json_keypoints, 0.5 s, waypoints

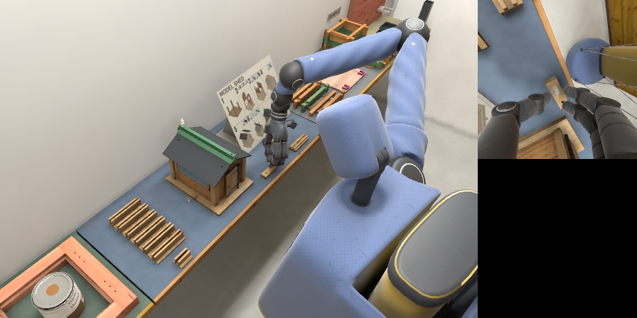R 522 -242 55, -16 24 -96, -93 29 23, 19, tips 0 -21 176, 15 20 178, -15 20 178. Base. Camera -148 535 1066, 53 -47 -70, -65 -76 2
{"arm": {"points": [541.6, -270.5, 169.6, 539.9, -247.8, 50.3, 504.1, -236.6, 59.1], "thumb": [0.0, -21.1, 176.4], "index": [15.2, 20.0, 178.0], "middle": [-15.2, 19.8, 177.6]}, "base": [0.0, 0.0, 0.000]}

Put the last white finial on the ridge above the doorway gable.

{"arm": {"points": [541.7, -271.2, 156.1, 532.8, -245.5, 38.7, 512.2, -238.9, 43.8], "thumb": [0.0, -11.9, 176.4], "index": [15.2, 10.9, 178.0], "middle": [-15.2, 12.6, 177.6]}}
